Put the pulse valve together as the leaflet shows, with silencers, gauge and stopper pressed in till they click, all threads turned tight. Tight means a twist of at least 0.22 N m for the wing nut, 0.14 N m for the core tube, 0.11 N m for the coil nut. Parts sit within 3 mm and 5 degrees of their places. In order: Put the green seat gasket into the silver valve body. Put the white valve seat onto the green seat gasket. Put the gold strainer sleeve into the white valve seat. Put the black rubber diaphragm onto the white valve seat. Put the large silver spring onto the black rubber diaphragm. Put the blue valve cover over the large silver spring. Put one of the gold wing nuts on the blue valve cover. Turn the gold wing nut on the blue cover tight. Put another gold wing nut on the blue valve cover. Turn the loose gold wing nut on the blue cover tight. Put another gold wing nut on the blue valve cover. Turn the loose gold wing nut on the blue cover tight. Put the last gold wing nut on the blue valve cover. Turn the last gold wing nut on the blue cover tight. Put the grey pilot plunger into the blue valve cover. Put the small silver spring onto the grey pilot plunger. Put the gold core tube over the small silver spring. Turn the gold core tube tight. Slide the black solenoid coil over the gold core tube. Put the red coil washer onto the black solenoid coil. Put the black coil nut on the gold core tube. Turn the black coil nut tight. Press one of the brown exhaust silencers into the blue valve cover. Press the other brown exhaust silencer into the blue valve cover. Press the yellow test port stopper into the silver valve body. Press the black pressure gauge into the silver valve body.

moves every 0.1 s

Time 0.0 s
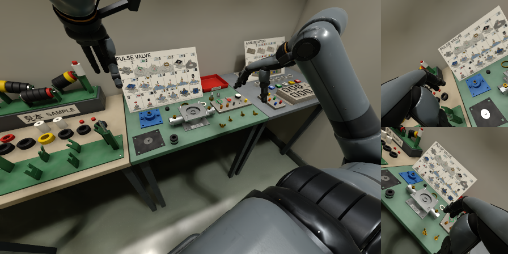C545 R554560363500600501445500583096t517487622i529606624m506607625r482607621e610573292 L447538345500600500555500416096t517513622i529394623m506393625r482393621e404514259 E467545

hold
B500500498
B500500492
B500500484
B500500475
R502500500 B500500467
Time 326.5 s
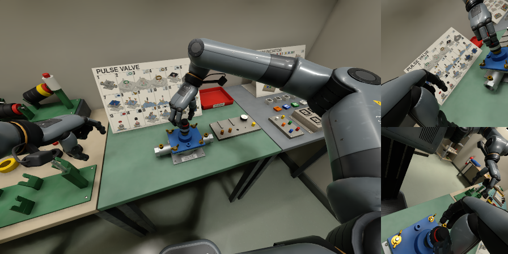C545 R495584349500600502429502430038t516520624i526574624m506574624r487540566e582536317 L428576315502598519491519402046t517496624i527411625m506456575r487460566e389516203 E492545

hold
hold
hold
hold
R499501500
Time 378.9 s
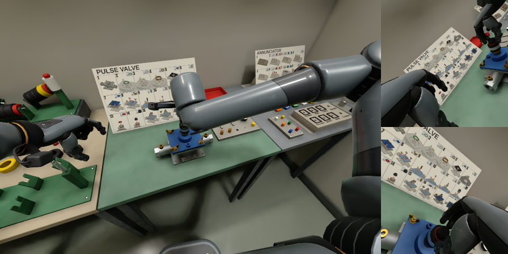C545 R494585349501600502495498600034t516522624i526573625m506572624r487540565e585522312 L428576315502598519491519402046t517496624i527411625m506456575r487460566e389516203 E492545

Rt501506500i499493499m500489500
R499501501t500505500i499494500m500495500
R500501500t500504500i500501500m500501500 L500500501
Rt501505499i500498500m500497499
Rt502519494i499491497m500490496r500500498
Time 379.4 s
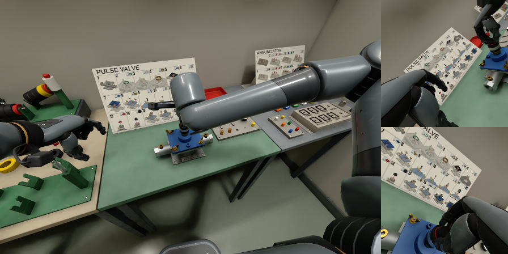C545 R494585349501600502495498600022t517528624i525567625m506567625r487540566e585522312 L428576315502598519491519402046t517496624i527411625m506456575r487460566e389516203 E492545

R500500500500501500500t503524491i499486495m500485494r500500497
R500500500500502500500i499487496
R500500500500503500500t502523492i499486496m500485495r500500497e496496500
R500500500500505500500r500500497
R500500500500509500500i499487496
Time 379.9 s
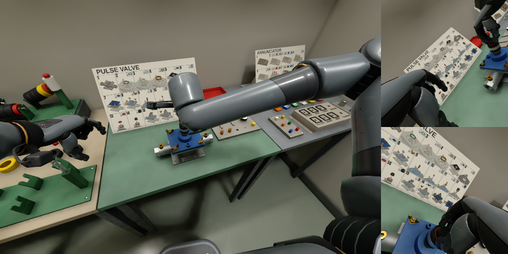C545 R494585349501600503500497600019t516529623i525564624m506565625r487540562e584521313 L428576315502598519491519402046t517496624i527411625m506456575r487460566e389516203 E492545

R500500499500513500500t504525491m500485494r500500497
R500500499500514500500t505527490i499487496m500484493
R501500499500514501500t506528489i499486495m500483492r500501497
R501500499500515501500t507528489
R501500499499515500500t508527490i499488496r500501498
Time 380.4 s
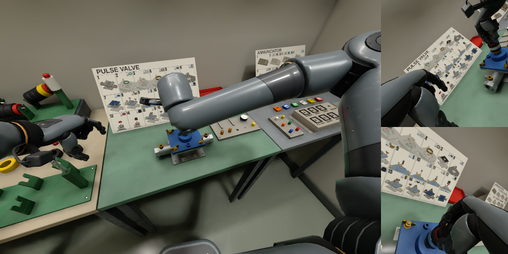C545 R494585349500600503524497597018t512530623i525563624m506566625r487541558e578521315 L428576315502598519491519402046t517496624i527411625m506456575r487460566e389516203 E492545

R501500498499515500500t509526491m500483493r500501499
R501500498500515500500t511525491i499489496m500484493r500501499e486497504
R502500498500516500500t512524492i499490497r500501499
R502500497500515500500t513523492r500501499
R502500497500510500500i499491497
